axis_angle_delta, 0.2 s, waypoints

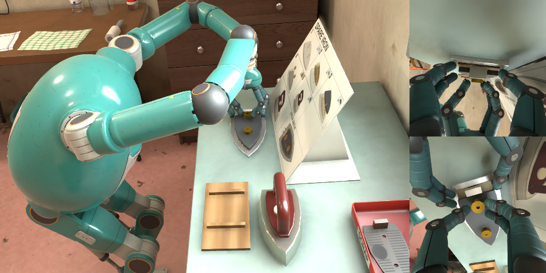R 490 19 50, 0 0 -100, 97 -23 0, 25, tips 0 -22 146, 12 20 146, -12 20 146. L 491 50 25, -4 -80 -60, 100 -1 -7, 76, tips 0 47 146, 12 -46 146, -12 -46 147. Base. Camera 495 -1163 830, -10 80 -59, 99 5 -9

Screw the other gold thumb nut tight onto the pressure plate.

right position: 0.2 0.0 -0.4; rotation: 0.00 0.00 1.00 52.7; gripper: 2.5; thumb: 0.0 0.1 0.0; index: 0.0 0.0 0.0; middle: 0.0 0.0 0.0
left position: -0.1 0.1 -0.9; rotation: 0.51 0.84 -0.18 1.8; gripper: 7.5; thumb: 0.0 0.0 -0.1; index: 0.0 0.2 0.0; middle: 0.0 0.1 0.0
base: 0.1 0.0 0.0
